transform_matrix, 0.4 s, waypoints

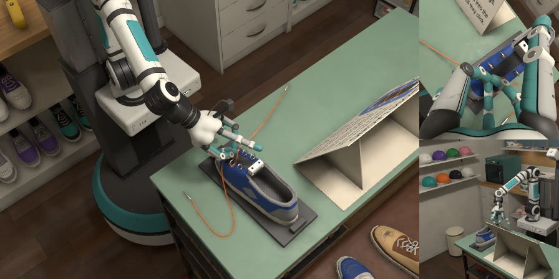R 565 13 110, 55 40 -74, 13 -91 -40, 0, tips 0 -7 135, 103 -33 138, 6 4 137, -6 5 136, -101 -33 138. Base. Camera 1087 -420 1114, -48 33 -81, 66 75 -8
matrix: 0.828 0.130 0.546 0.565 -0.121 -0.908 0.401 0.013 0.548 -0.398 -0.736 0.110; gripper: 0.000; thumb: 0.000 -0.007 0.135; index: 0.103 -0.033 0.138; middle: 0.006 0.004 0.137; ring: -0.006 0.005 0.136; little: -0.101 -0.033 0.138
base: 0.000 0.000 0.000

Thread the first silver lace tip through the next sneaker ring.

matrix: 0.828 0.130 0.545 0.565 -0.121 -0.908 0.402 0.007 0.547 -0.399 -0.736 0.115; thumb: 0.000 -0.002 0.131; index: 0.106 -0.035 0.135; middle: 0.000 0.000 0.133; ring: -0.001 0.001 0.133; little: -0.101 -0.032 0.138
